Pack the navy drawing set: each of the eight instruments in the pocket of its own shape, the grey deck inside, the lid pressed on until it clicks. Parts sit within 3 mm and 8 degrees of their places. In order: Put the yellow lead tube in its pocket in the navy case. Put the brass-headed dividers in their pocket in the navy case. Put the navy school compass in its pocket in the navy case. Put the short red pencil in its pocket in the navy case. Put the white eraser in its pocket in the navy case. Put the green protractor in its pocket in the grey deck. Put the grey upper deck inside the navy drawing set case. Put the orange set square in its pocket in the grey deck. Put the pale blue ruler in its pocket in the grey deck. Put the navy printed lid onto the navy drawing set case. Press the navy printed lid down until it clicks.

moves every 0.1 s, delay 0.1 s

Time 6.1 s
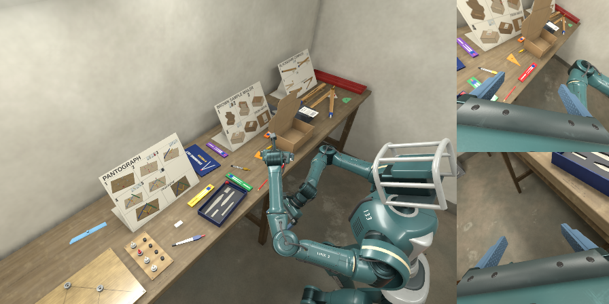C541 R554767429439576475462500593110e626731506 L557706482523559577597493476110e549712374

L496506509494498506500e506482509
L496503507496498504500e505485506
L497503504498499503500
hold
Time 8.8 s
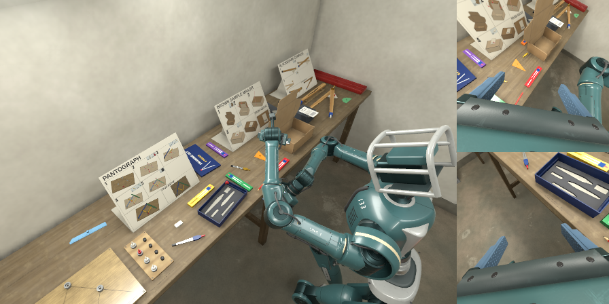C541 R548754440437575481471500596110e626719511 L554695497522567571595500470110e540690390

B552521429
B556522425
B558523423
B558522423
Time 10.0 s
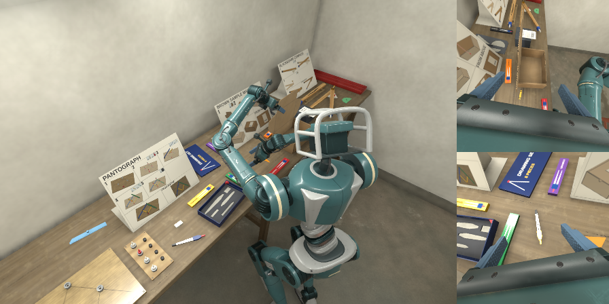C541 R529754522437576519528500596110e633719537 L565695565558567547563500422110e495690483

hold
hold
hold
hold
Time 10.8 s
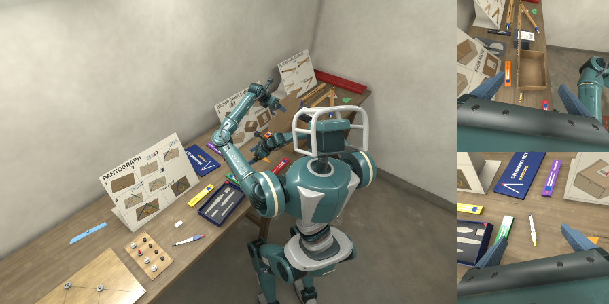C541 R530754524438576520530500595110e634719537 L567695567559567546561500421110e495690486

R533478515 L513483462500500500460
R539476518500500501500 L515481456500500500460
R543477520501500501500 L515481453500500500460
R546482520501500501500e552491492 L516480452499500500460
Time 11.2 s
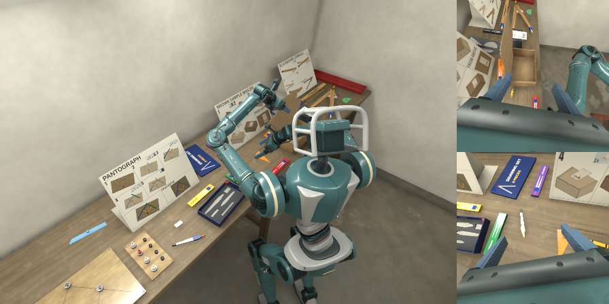C541 R545745531436574520531500595110e649715538 L572688550559566546562501421078e490686482

R547488521500500501500e555492488 L516479452499500500460
R548493522500500501500 L514482455499500501462
R549496523500500501500 L507496469
R549497523500500501500 L501509486500500500500
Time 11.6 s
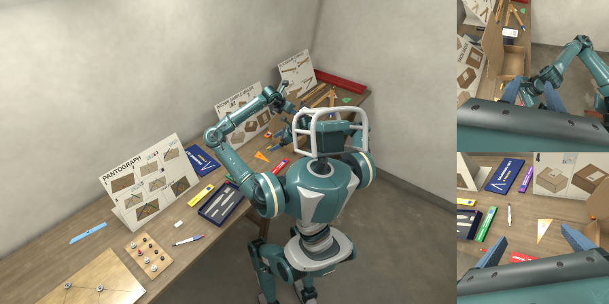C541 R565740540435573521531500595110e672713533 L578680530558567546562501421042e487680476

R549500523500500501500 L494528505
R548499523501500501500 L490540519
R548498523501500501500e537494469 L489546525
R546497521500500501500 L489547526
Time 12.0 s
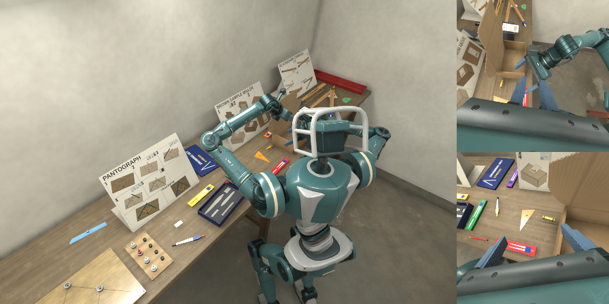C541 R587739550434572522531500595110e692713521 L576693534558567546562500422026e483685476

R538497517500500501500 L489547526
R526498512 L490547526500499500500
R513499506 L490546525
R504500501500500500500 L490546525e499522502
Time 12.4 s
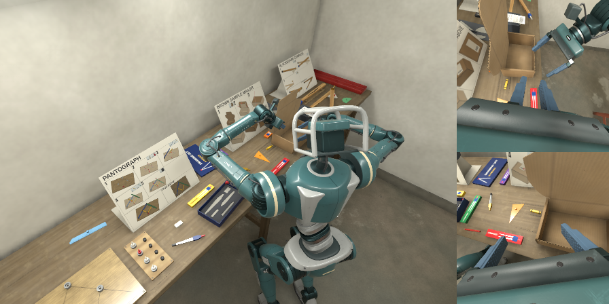C541 R601738556433571522531500595110e703711510 L571713545558567546562500422026e481697477

L489546525
L490546525
L490546526500499499500
L490546526
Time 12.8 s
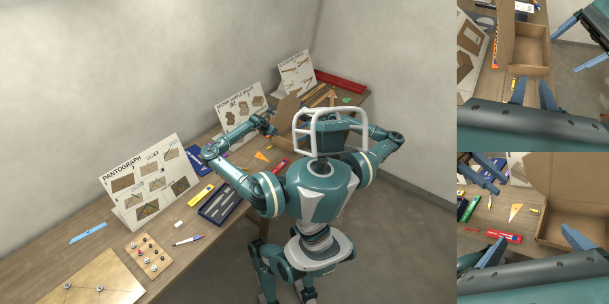C541 R601738556433571522531500595110e703711509 L567731555558567547562500422026e481708479

L490545525
L491543522
L494536515
L496526508
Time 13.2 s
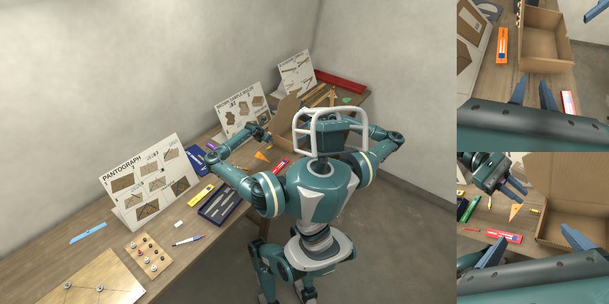C541 R601738556433571522531500595110e703711509 L563753566558567547563500422026e485719481

R500500500 L498513503
L499504501
hold
hold
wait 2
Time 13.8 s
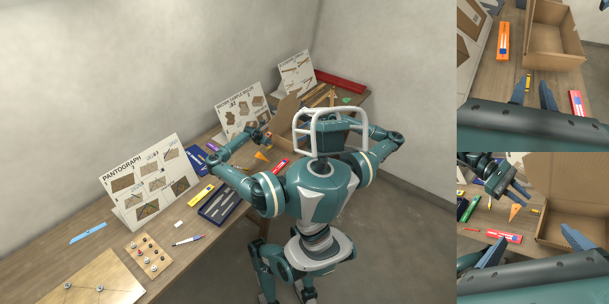C541 R601738556433571522531500595110e703711509 L562758568558567547563500422026e486723481

hold
L503511505500499500500
L506522510500497500500
L508527511500496500500
L507525510500496500500
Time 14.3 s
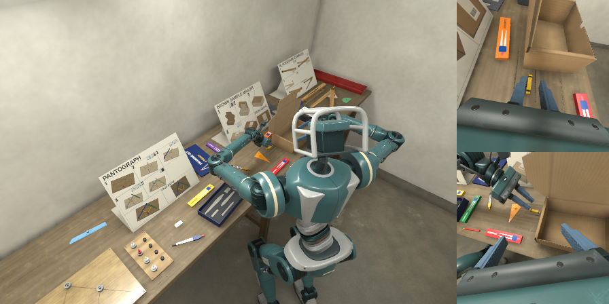C541 R601738556433571522531500595110e703711509 L564764570556567548565500424026e488725482

L505521506
L502516503
L500508500
hold
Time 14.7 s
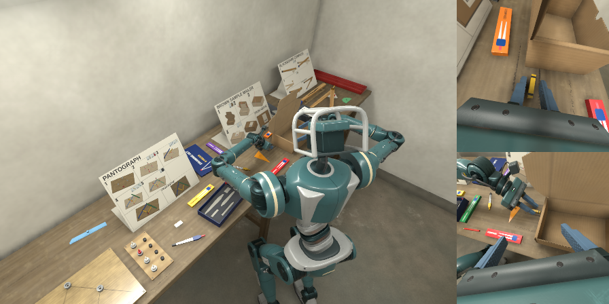C541 R601738556433571522531500595110e703711509 L566771573555567550567500426026e492729484

L500500500
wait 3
L500499500500500500482
hold
hold
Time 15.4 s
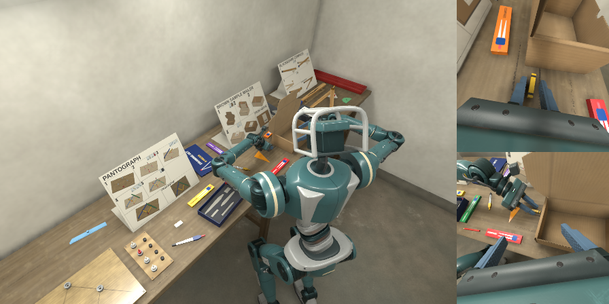C541 R601738556433571522531500595110e703711509 L566772572555567550567500426026e492729484

hold
hold
hold
L500500500500500500497
hold
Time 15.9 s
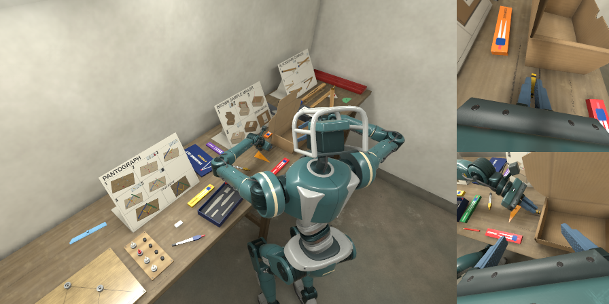C541 R601738556433571522531500595110e703711509 L566772572555567550567500426009e492729484

hold
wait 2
R489501495500500500460 L498486499
R476503490500500499460 L495472497
R463503484500499499460 L483465488
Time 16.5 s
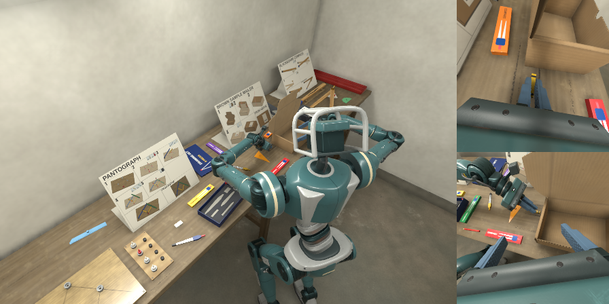C541 R600738555433571522531500595110e702711510 L565770572555567550567500426009e492728484

R456503482499499499460e472501528 L471467478
R453503480499500499460 L464469473
R453503480500500499460 L462472471
R454502479500500499460 L460477469
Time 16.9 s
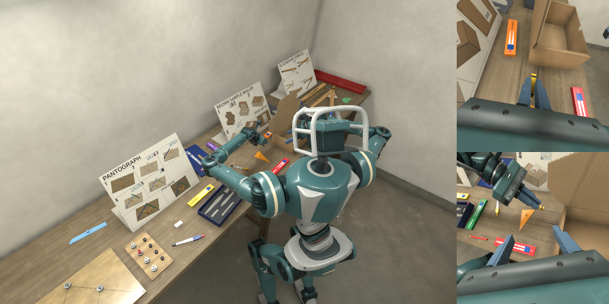C541 R582740548434572520530500595074e690712522 L555755565555567550568500426009e480721476

R454501479500500499466 L459481468e469489460
R453502480500499499500 L457487467
R453503480499499499500 L456492466
R454507480e448499514 L456496466
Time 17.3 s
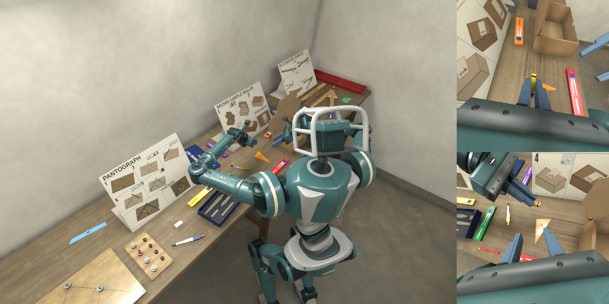C541 R564740540435573520529500596043e671713533 L539748553555567551568500426009e467717460

R455511480500500499500 L456498466
R457517481500500499500 L456498466
R458522482500500499500 L456497466
R461524483500499499500 L456493467
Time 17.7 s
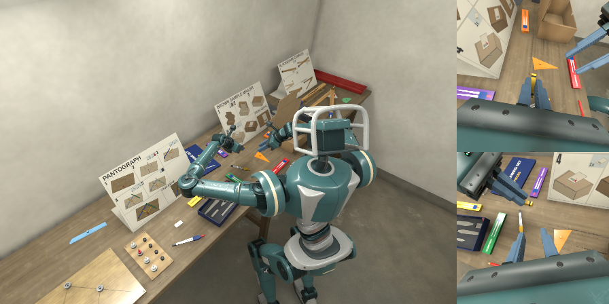C541 R542745531436574519529500596031e649714538 L518746537555567550568500426009e459715439

R465524484500499499500 L456491467
R475523489 L457488467
R487519495 L460487469
R496511499 L467489475
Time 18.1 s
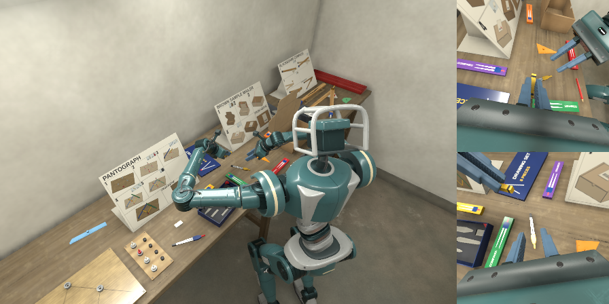C541 R527756525437576518528500596031e633720537 L499742522555567550567500426009e457712421

R499504500500500500500 L477492483
L488496491
hold
R501500500
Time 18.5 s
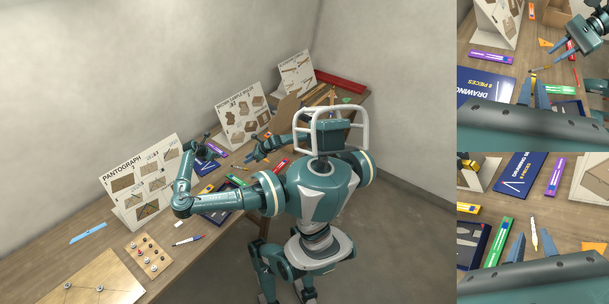C541 R526758525437575518528500596031e632722536 L488738514555567550567500426009e458710412

hold
hold
hold
R498512500500502500500
R496524500500503500500
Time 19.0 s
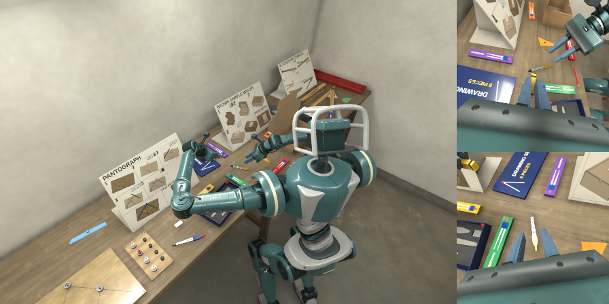C541 R526759525437575519528500596031e632722537 L488738514555567550567500426009e458710412

R495527499500503500500
R495523499500503500500
R497514499
hold
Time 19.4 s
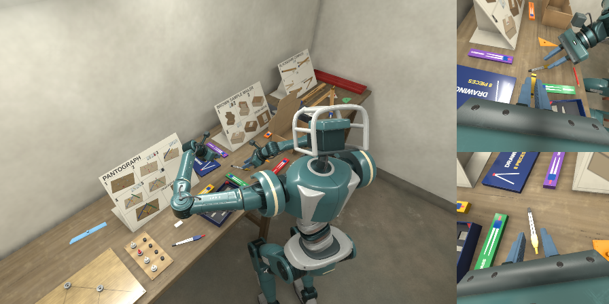C541 R524770524438576521533500595031e630728535 L488738514555567550567500426009e458710412

hold
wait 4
R500504500
R500509500
R500511500
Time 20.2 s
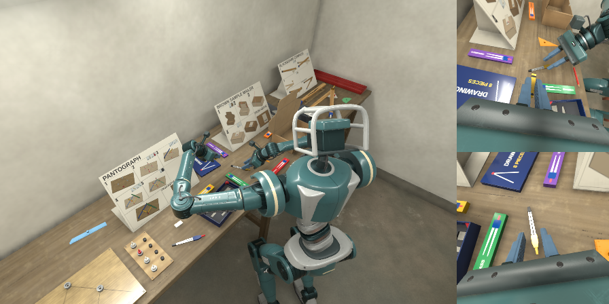C541 R524770524438576521533500595031e630729534 L488738514555567550567500426009e458710412

R500509500
R500505500
R500502500
hold
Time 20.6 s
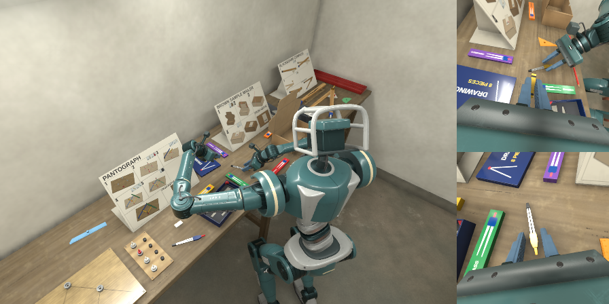C541 R524774524438576521533500595031e630731534 L488738514555567550567500426009e458710412

hold
R500500500500500500478
hold
hold
hold
